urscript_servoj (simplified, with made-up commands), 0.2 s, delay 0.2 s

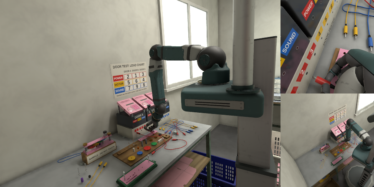R joints 18 71 112 -36 103, 539 -122 58, 70 39 -60, -7 -79 -60, 0, tips 18 36 106, 19 56 108, 6 45 63. Torso joints 824. Camera -76 733 527, 58 -79 -18, -81 -57 -10
servoj([0.3097, 1.2442, 1.9586, -0.6291, 1.8002])
rq_move(255)
set_thumb([0.018, 0.036, 0.106])
set_index([0.019, 0.056, 0.108])
set_middle([0.006, 0.045, 0.063])
set_torso([0.824])

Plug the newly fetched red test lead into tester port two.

servoj([0.3109, 1.2578, 1.9297, -0.6128, 1.7948])
set_thumb([0.019, 0.046, 0.101])
set_index([0.021, 0.046, 0.101])
set_middle([0.006, 0.045, 0.061])
